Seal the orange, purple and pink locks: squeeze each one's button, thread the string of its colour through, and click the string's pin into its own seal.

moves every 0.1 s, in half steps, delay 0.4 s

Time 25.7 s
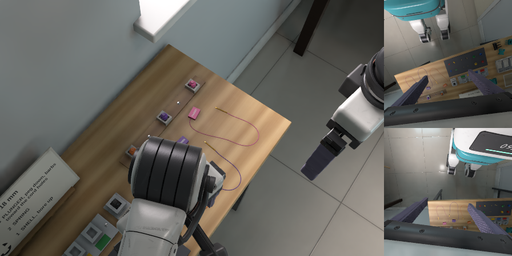C565 R559649311500600500427500432128e632597323 L495658279500600500427500432128e481604206

hold
B505500503
B518500511
B533501521
B546501529
B552501533
R498500501 B550501532
L499500498 B542501527
B529501519
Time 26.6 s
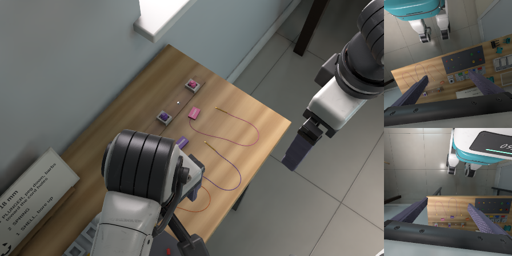C565 R542648320500600500432500427128e617597334 L480658283500600500432500427128e473604209

L504498499 B512501508
R506498498
hold
hold
R496502501
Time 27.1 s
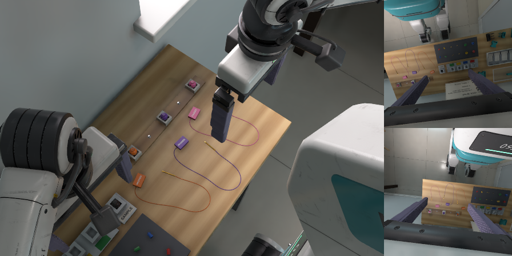C565 R522649328501600500437500422128e593597350 L463658287501600500437500422128e460605213

hold
hold
hold
R493512498500516500460 L499510504504492492460
R486526496499536498460 L499522511507484483460
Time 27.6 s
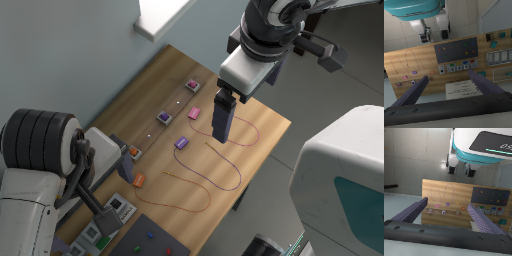C565 R524649327500600500437500422128e594597350 L465658286500600500437500422128e461604213

R478538497501554497460 L497532516508476472460
R472546497501568497460e473498494 L497538522510470465460
R471548495501572497460 L499540523510468465460
R471548495501572497460e470502499 L500540525510466465460
R473548494502574499460e471504501 L501538527507466464460
R473550494500574500460e475498494 L501538527507466464465
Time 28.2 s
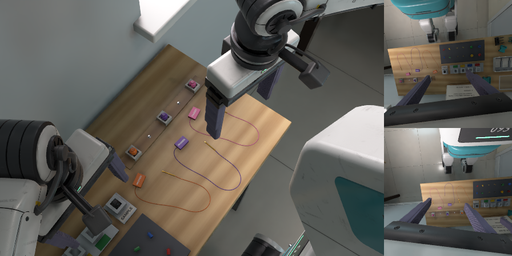C565 R519656327502600500412502452088e590596348 L464664290519598508453516413088e455611211

R472550497500574500460e472504497 L501536529507466464500
R471548495503574501464e468506498 L501534529505468465500
R473548494503574501500e468498487 L498534532505468465500
R473548494503574501500e469502489 L497534530505466465500
R472548492503574501500e467508494 L497534528503466463500
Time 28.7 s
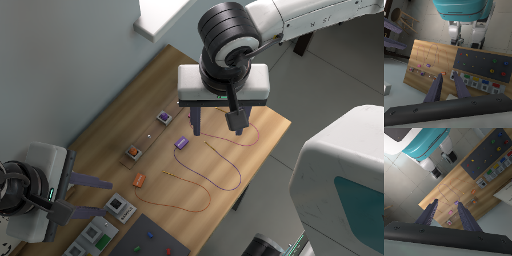C565 R512669325504600499401504514048e581596347 L465674297543587523488531406028e448623207

R471550495501574502500e466506492 L496532533503466463500
R471550495501574502500e465510497 L494532533503466465500
R473548494503576501500e466510492 L494532532503466465500
R471548495503576501500e464512493 L491532530501466464500
R470548493501574504500e465516497 L489532529501466464500
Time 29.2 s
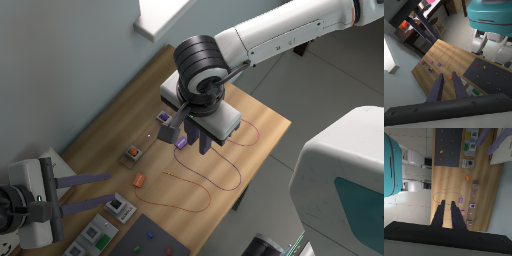C565 R504684324503600499440502580016e571597345 L464684306561565545533530411028e444636204

R473550494501574504500e466520500 L487536530501466464500
R473550494501572504500e466522500 L488536527500466466500
R477540495501560502500e472522503 L488530521499472473500
R484528497501544502500 L490522514499480479500
R491516499501524502500 L494512508499488490500
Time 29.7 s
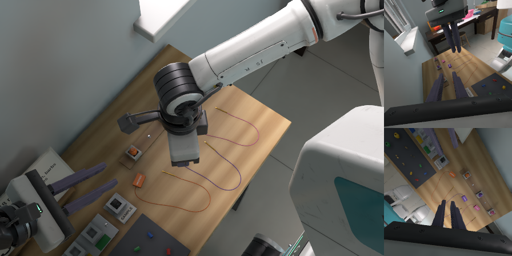C565 R497696322501600499500501600016e561602344 L462693314562545564565515426028e441649201

hold
L500500500500500500500
R500500500500500500500
R500500500
R503502501
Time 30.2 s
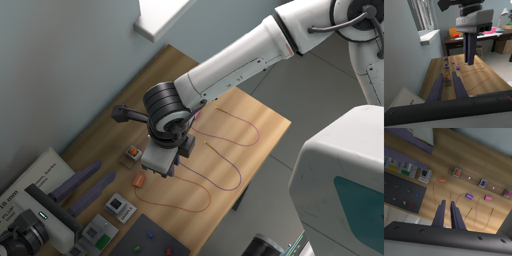C565 R492705321500600500541500591016e556605343 L459699318556534575580500440028e441655198

R506522504500498500500e499516515
R508546506500494500500e492532528
R513568508500492500500e487538530
R514580510500492500500e486548534
R510570505500494500500e485548526
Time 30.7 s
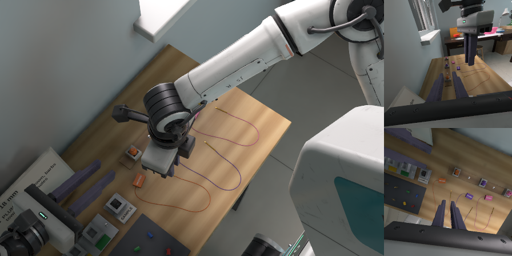C565 R493708322500600500540500592016e556606344 L459699318557534575580500440028e441655199

R503552501e487538519
R500532500e492528515
R500518500e497518511
Re497512505
hold
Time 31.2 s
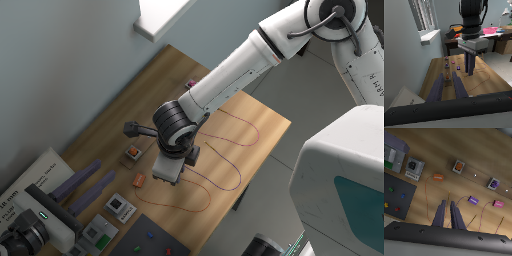C565 R495726323500600500535500594016e552618352 L459699318557534575580500440028e441655199

hold
hold
R500510500500500500484
hold
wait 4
R501504502500498500500 L508508510
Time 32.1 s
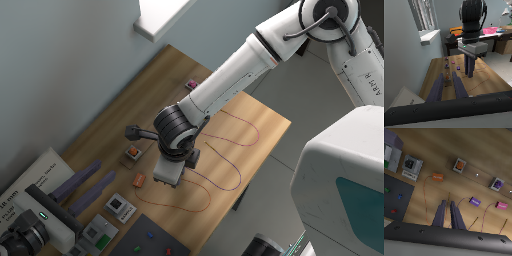C565 R495726323500600500535500594016e552620353 L459699318557534575580500440028e441655199

R501490502500494500500 L523520526
R497478509500482500500 L543536547
R487474519500466500500 L559548563e500524557
R479480532500454500500 L555552560e502528558
R472490543500446500500 L540548544500498500500e504526543
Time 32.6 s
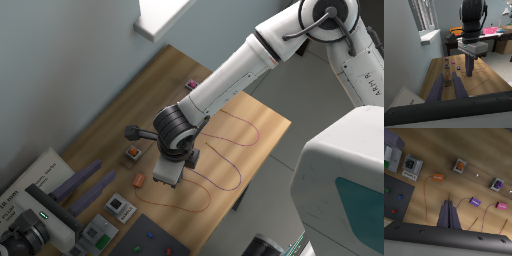C565 R495726323500600500534500594001e552620354 L461700320557534575580500440028e441656201

R469496548500440500500 L521536525
R470496550500438500500 L508526510
R469496548500440500500 L501518502
R469498546501440502500 L499516498
R469500542501440502500 L497518499
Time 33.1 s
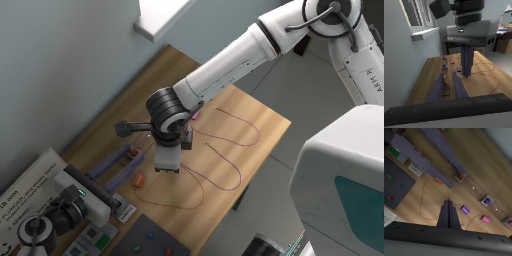C565 R490721331500600500495500600001e554625357 L474713334557534575580500440028e442663214

R470502537502438499500e484518497
R473504528502442499500
R478504518500454500500
R487502513501472502500
R494500506501488502500
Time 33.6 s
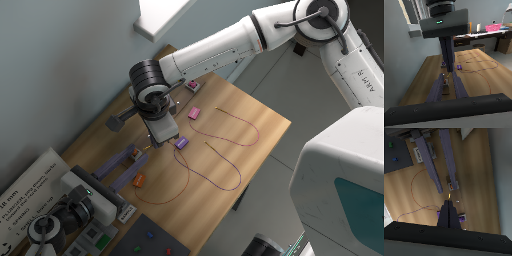C565 R482720344500600499441500581001e552632359 L474716334556533576580501440028e442665214

hold
hold
R497502497500502500500
R496502493500504500500
R493500492
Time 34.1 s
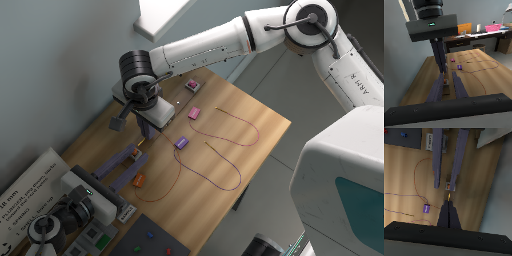C565 R478720348500600500420500560001e550634359 L474716335556533576580501440028e442666214

R492500490500504500500
R492500488
R489502487
R487502485
R486500484
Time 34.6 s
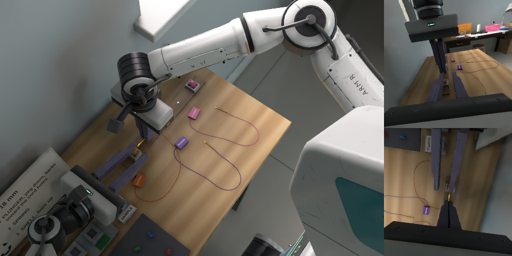C565 R477721346500600500421500562001e549634358 L474716335556533576580501440028e442666214

R489500485
R490500489 L499508498
R494498494 L499500498
L495492497496500501500
R500498500 L483490499491500505500
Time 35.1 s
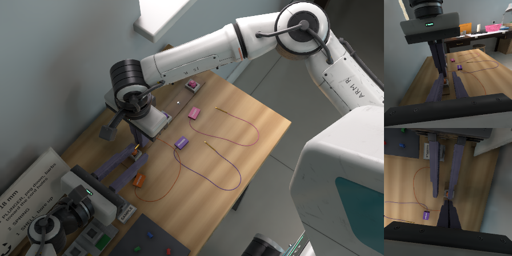C565 R474721342500600500422500562001e545635355 L474716334556533576580501440028e442666214

L471494501488500508500
L471510501487500511500
L481526500485500511500
L489528499486500509500
L496524499492500507500
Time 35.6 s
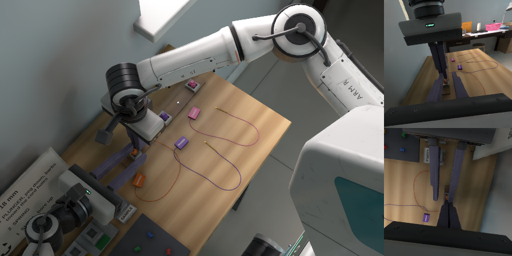C565 R473720341500600500422500562001e545635355 L470714334555539574580500440028e442660215

L499516498
L500506500498500501500
hold
hold
L499500498500500500472
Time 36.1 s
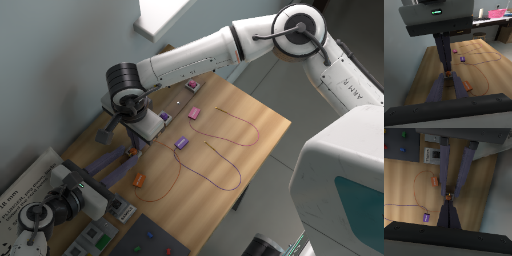C565 R473720341500600500422500562001e545635355 L468720334552550570580500440028e442657219

hold
hold
hold
hold
hold
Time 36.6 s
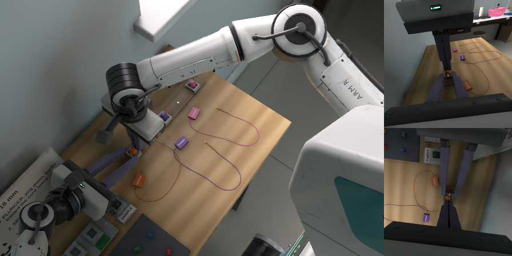C565 R473720341500600500422500562001e545635355 L468721334552550569580500440028e442656219

R500500500
hold
hold
R500500500499500498514
hold
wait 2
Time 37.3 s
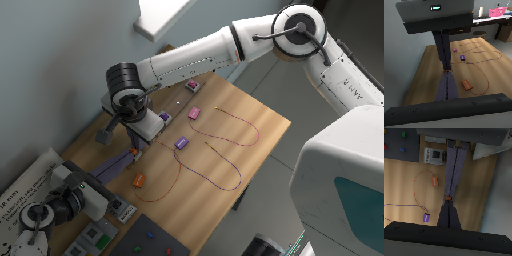C565 R473720341500600500422500562001e545635355 L468720334552550569580500440001e442656219

R500496500500498500500
R501486502500496500500
R503482495500496500500
R504484482
R505494475500498500500
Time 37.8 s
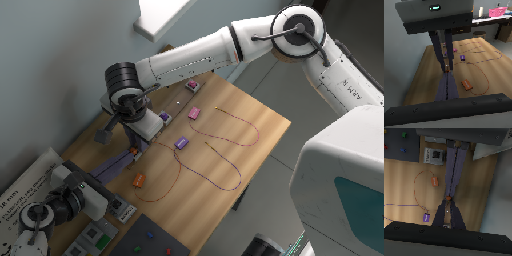C565 R473720341500600500421500562015e544635355 L468721334552550569580500440001e442656219

R503508484 L501502502
R502516493 L501504502
R501516497
R502514499 L497502497
L492500488
